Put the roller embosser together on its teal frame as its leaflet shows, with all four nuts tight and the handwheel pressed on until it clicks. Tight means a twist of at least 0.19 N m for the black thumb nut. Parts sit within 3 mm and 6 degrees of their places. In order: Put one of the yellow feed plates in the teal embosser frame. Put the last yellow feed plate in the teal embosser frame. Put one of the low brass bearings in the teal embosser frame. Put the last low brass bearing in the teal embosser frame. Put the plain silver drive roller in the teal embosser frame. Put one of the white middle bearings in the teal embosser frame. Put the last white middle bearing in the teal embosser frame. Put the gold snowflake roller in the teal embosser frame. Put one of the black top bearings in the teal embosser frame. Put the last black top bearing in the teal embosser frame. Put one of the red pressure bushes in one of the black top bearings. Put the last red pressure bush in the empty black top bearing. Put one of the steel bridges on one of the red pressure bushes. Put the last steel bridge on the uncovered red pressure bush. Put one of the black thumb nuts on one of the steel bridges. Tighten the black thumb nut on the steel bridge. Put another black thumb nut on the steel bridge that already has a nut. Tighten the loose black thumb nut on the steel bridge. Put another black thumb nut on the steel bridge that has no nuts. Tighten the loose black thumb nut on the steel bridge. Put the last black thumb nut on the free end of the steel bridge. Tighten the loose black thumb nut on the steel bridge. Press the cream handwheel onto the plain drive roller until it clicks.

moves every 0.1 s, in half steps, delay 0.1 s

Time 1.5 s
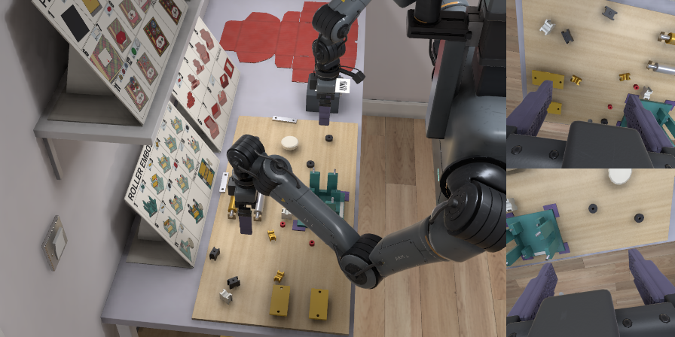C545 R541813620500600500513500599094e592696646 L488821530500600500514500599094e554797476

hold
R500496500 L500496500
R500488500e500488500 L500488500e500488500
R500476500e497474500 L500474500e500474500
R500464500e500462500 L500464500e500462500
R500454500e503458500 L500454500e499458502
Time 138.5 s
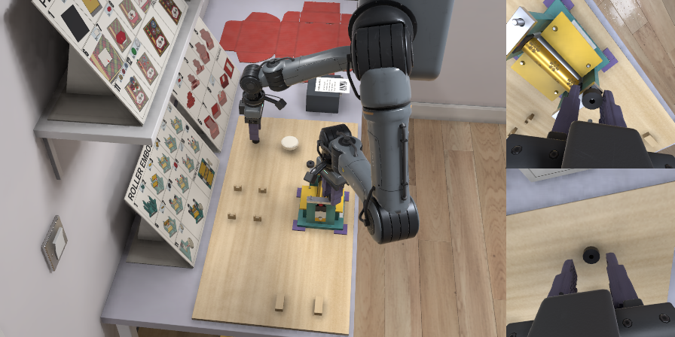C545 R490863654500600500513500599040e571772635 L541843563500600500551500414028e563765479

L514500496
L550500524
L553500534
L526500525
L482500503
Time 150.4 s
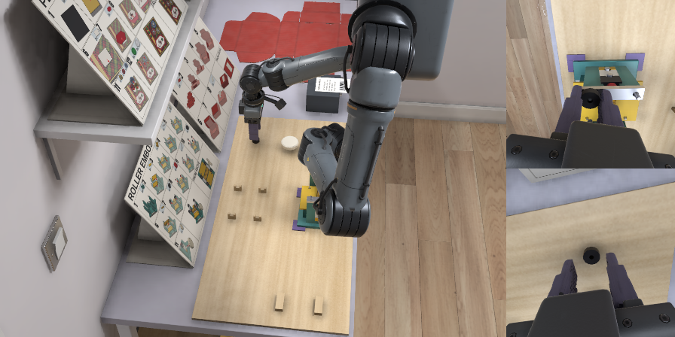C545 R490863654500600500513500599040e571772635 L543843564500600501407500537024e539765483

hold
hold
L497500500499500502514
L497500500499500502509
hold
hold
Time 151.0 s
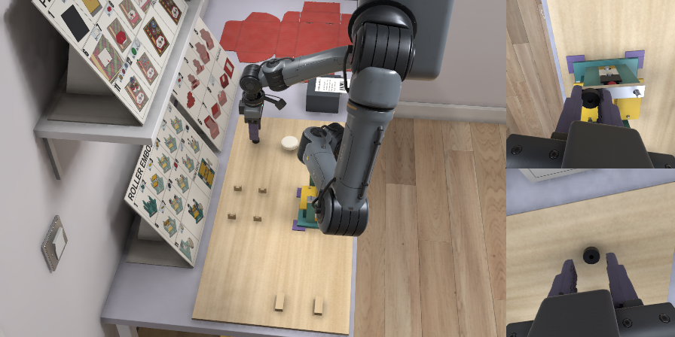C545 R490863654500600500513500599040e571772635 L543843564500600500408500539023e538766484

hold
hold
hold
hold
R502514501
R503526503
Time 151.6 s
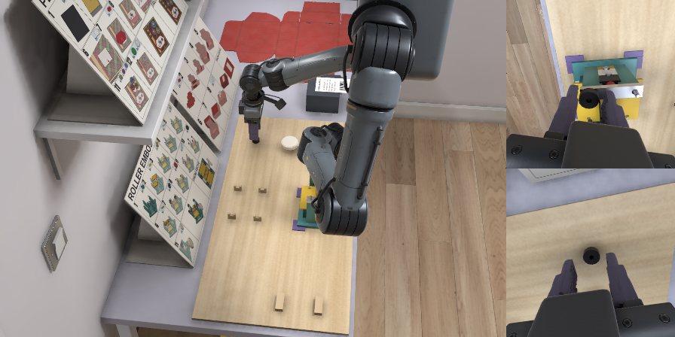C545 R490863654500600500513500599040e571772635 L543843564499600500408499539032e538766484

R502530501
R500528500
R500520500
R500512500
R500506500
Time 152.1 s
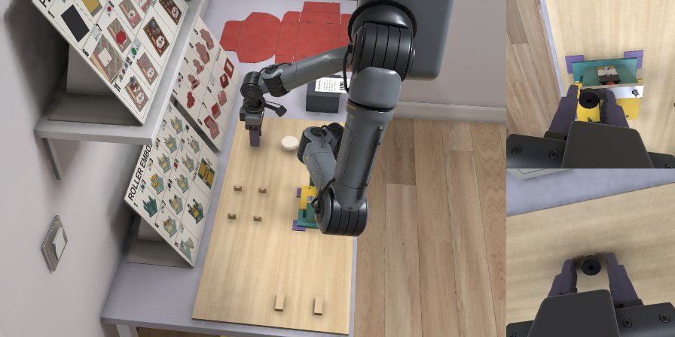C545 R490870654500600500513500599040e568772636 L543843564499600500408499539032e538766484

hold
hold
hold
R500500500500500500460
hold
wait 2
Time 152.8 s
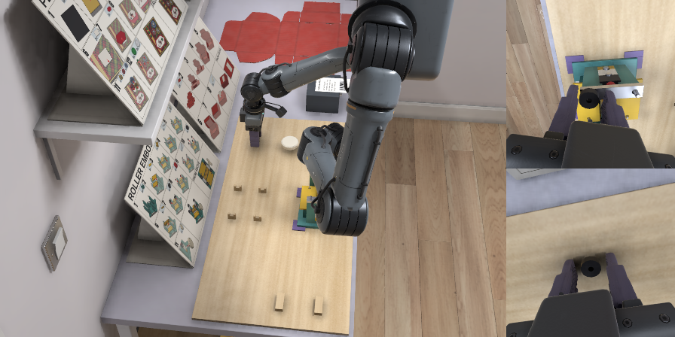C545 R490871654500600500513500599032e568772636 L543843564499600500408499539032e538766484

hold
hold
R501496498 L500498500
R504480493500492500500 L500480497501498498500
R510462479500482500500 L497466487501494498500
R523452451500468500500 L487472453500484500500
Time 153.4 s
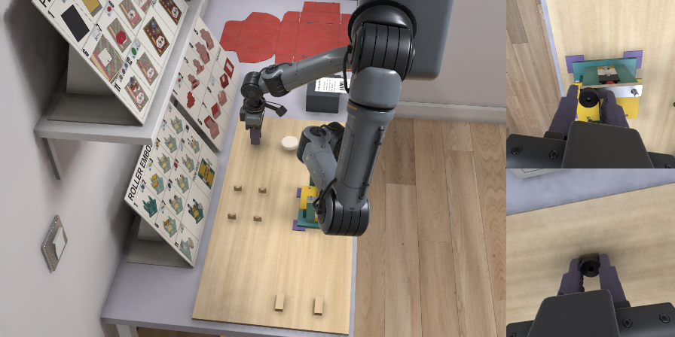C545 R490869653500600500511500599024e569772636 L543841563500600500408500538032e541766484

R533448423500454500500 L476488417499472502500e510466422
R540450403498446499500 L468498392499462502500e488442393
R543456398498444499500 L467506384500458500500e478424386
R543458398500442500500 L464510378500458500500e483416392
R545460397498442499500 L464514378500458500500e494414404
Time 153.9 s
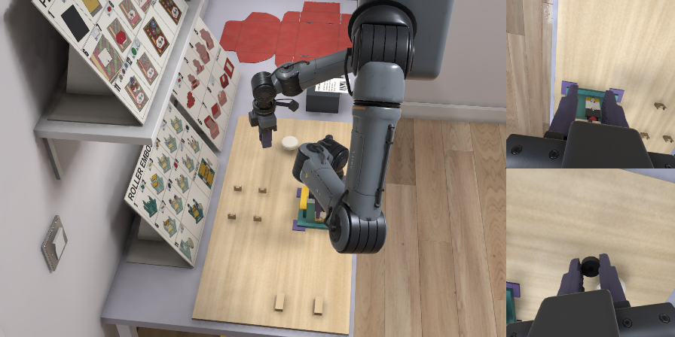C545 R499855633500600500469500595024e585771637 L537838541500600500401500511032e543755462

R548462396498442499500 L465518382502458501500
R546464395498442499500 L464520387502458501500
R546466395498442499500 L468522401500464500500
R543468395500444500500 L475524421500470500500
R545470397500444500500 L485526449500480500500
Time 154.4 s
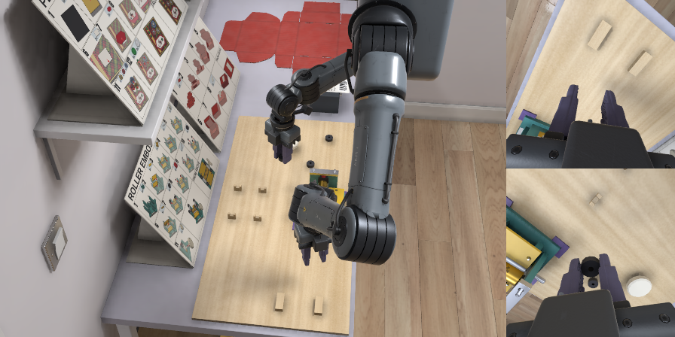C545 R512845604500600500424500565024e589770646 L527843510499600500404499473032e542734443

R546470395498444499500 L493524471500488500500
R545472397498444499500 L498514490
R542476400498446499500
R536484413500454500500
R531490429500464500500
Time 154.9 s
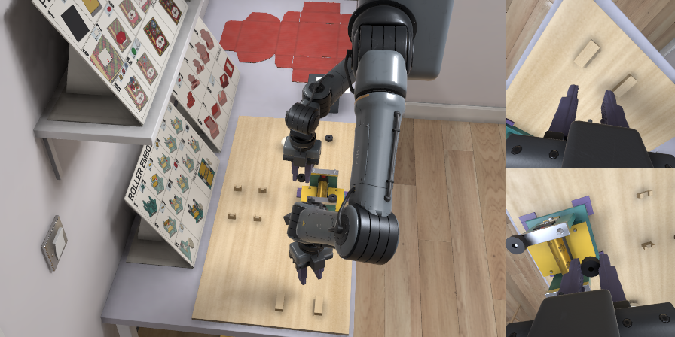C545 R524837576500600500401500517024e580771645 L525848502500600500407500462032e543732441

R519502456498476499500
R511510475498486499500
R505510491500494500500
hold
hold
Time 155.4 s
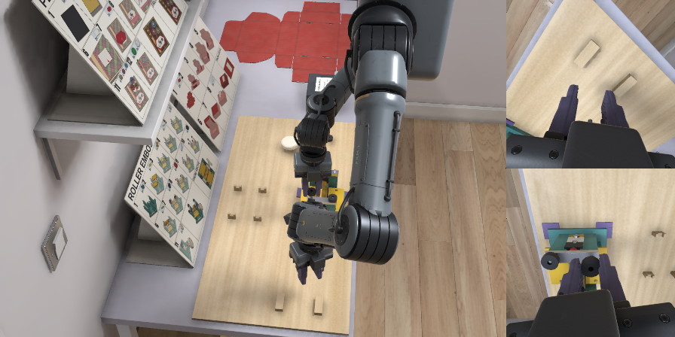C545 R529837564500600500400500496024e575772641 L525848502500600500407499463032e543732441

R500500500
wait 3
R500504503
R499508504
R498510506
R499510507
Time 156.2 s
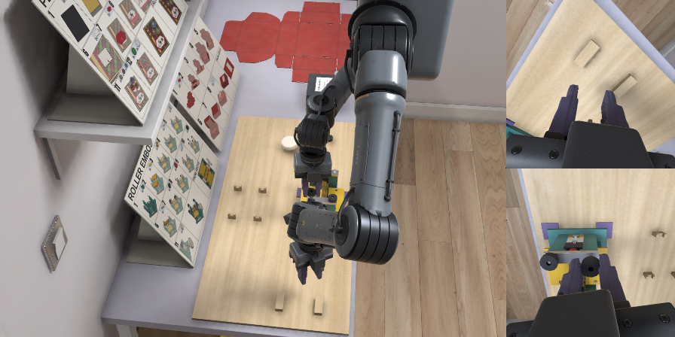C545 R529838565500600500400500496024e575772641 L525848502500600500407500463032e543732441

R499510507
R499510504
R499510502
R500512500
R502512501
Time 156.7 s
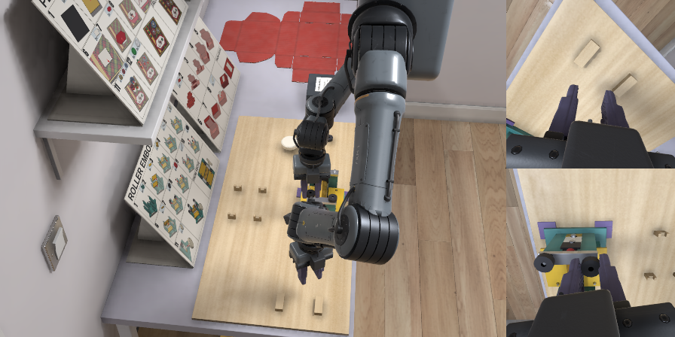C545 R529841566500600500400500496024e574772642 L525848502500600500407499463032e543732441

R500508500
R500504500
R500500500
hold
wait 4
R500500500498546499500
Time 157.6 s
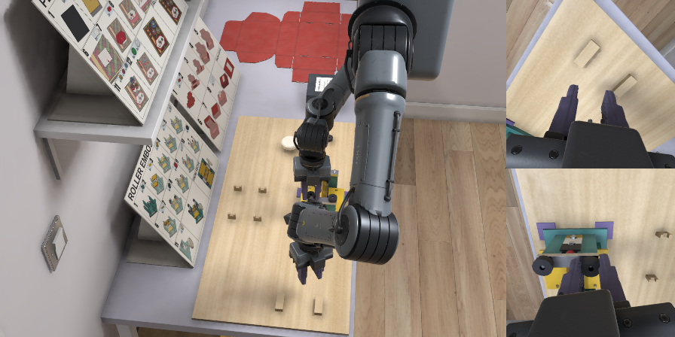C545 R529842566500600500400500496024e574772642 L525848502500600500407500463032e543732441

R499502502498592499500
R499502502498606499500
R499502502500606497500
R499502502500608497500
R499502502501602498500
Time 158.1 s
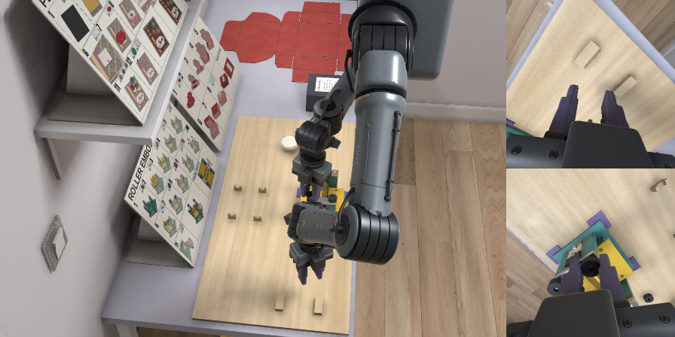C545 R529842566500600500424500565024e576772641 L525848502500600500407500463032e543732441

R499502502500562500500
R499502502498520499500
hold
R499502502500500500500
hold
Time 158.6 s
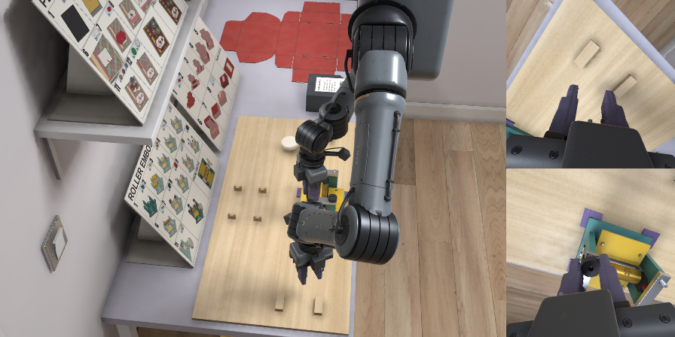C545 R529842566501600499464501593024e578772640 L525848502500600500407500463032e543732441

hold
R500500500500500500500
hold
hold
hold
R500500500500500500515
R500500500500500500504
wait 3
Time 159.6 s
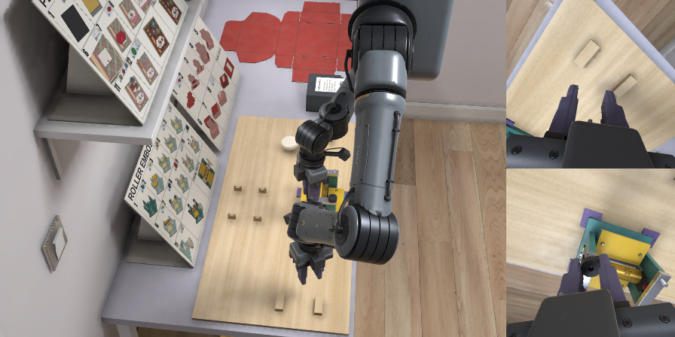C545 R529842566501600500465501594025e578772640 L525848502500600500407500463032e543732441

hold
hold
hold
hold
R497502503500498500500
R494504508
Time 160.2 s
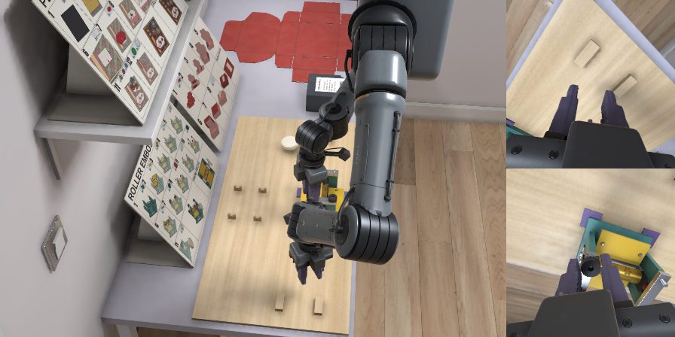C545 R529843566501600499464501593028e578772640 L525848502500600500407500463032e543732441

R483504502
R468504494
R471502488
R489500488
R530500502
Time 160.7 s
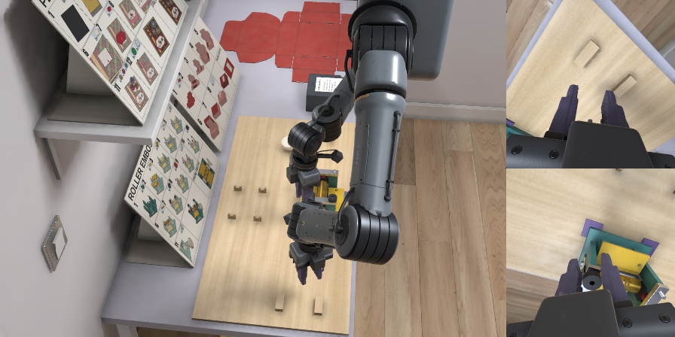C545 R524843564501600499464501593028e576772636 L524848502499600500407499463032e543732441

R563500519
R553502526
R516502518
R469500500
R440500481
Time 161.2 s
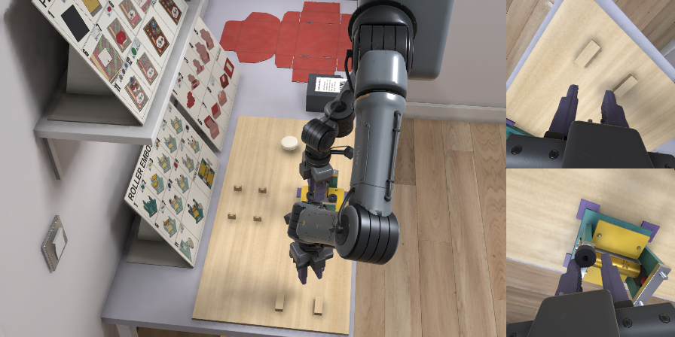C545 R532843568501600499463501593028e580771643 L525848502500600500407500463032e543732441

R444498477
R479498482
R528500500
R563502519
R552500525
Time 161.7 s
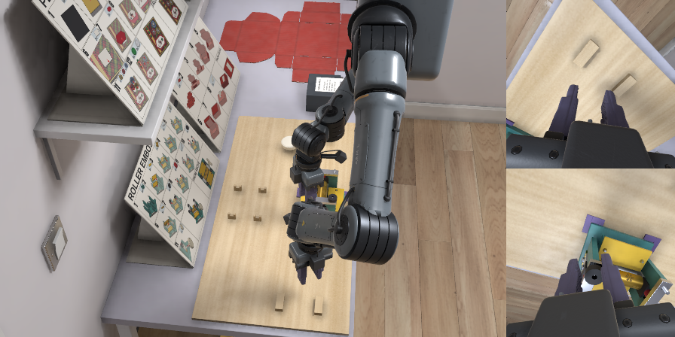C545 R528843565500600500464500593028e576772638 L524848502499600500407499463032e543732441

R517500520
R467500501
R439500480
R443500478
R479498482
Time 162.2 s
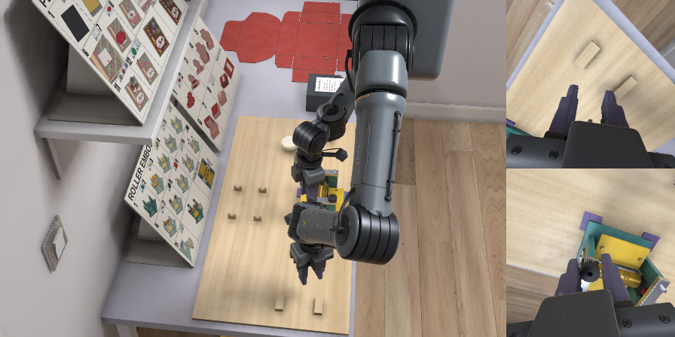C545 R526843565501600499463501593028e578772639 L525848502500600500407499463032e543732441

R528500500
R561500517
R552502525
R517502520
R469500500
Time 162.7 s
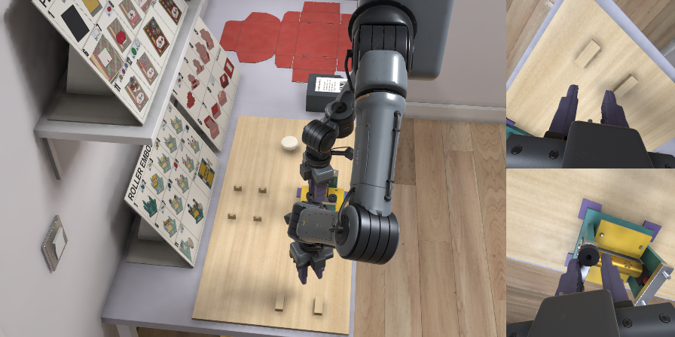C545 R533843568501600500464501593028e579772642 L525848502500600500407500463032e543732441

R439498480
R444498477
R477498484
R528500500
R561502517
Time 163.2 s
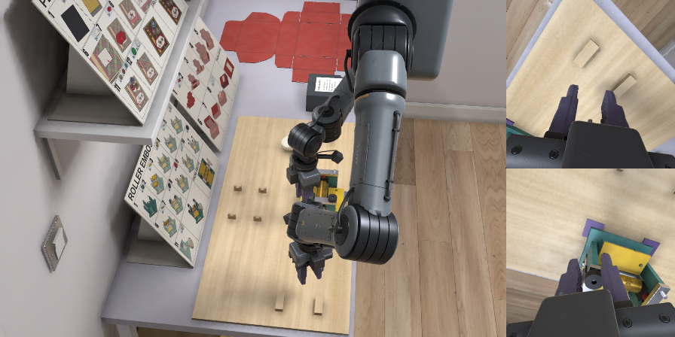C545 R525843564501600499464501593028e576772636 L524848502499600500407499463032e543732441

R553502524
R520500519
R469498500
R437500481
R444500477
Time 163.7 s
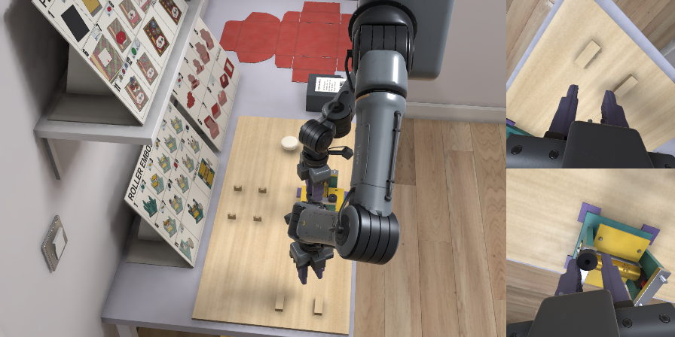C545 R529843566501600499463501593028e579772641 L525848502500600500407500463032e543732441

R480498483
R528500500
R561502517
R552502525
R520500519
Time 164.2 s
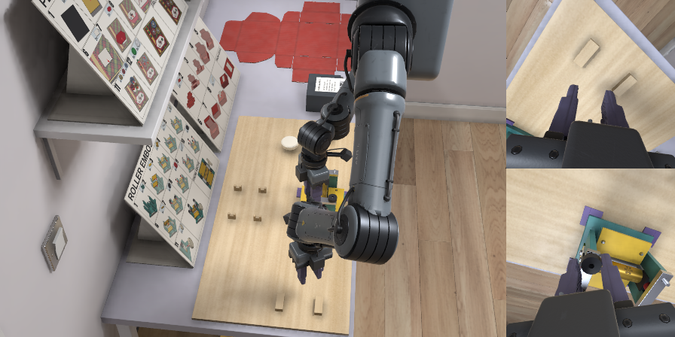C545 R532843566501600500464500593028e578772640 L524848502499600500407500463032e543732441

R482498506
R467500493
R469500490
R484500494
R498500496
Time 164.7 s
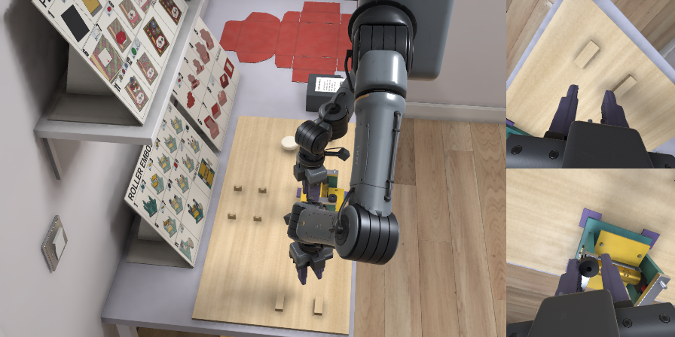C545 R529843566501600499464501593028e578772640 L525848502499600500407499463032e543732441

hold
hold
hold
R499500504
R495500506
R480500499
